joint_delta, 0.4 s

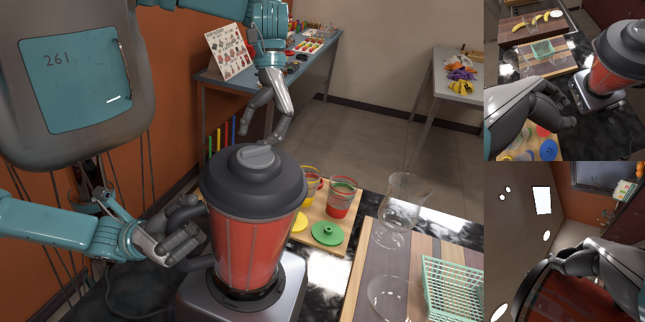R joints 24 13 -48 69 55 47 74, 545 -62 327, 46 71 54, 80 -59 9, 0, tips 51 55 114, 20 40 65, 5 40 64. L joints 70 51 -70 110 74 -74 91, 450 155 323, -24 -57 -79, -82 -31 48, 25, tips 15 -27 124, 21 -67 125, 4 -67 125. Torso joints 570. Base. Camera 793 -310 651, -51 65 -56, 76 64 5

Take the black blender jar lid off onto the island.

R495499508507510479480500t480515496i501503497m500501498 L569492490518501471377501t500501501i500499500m499500500
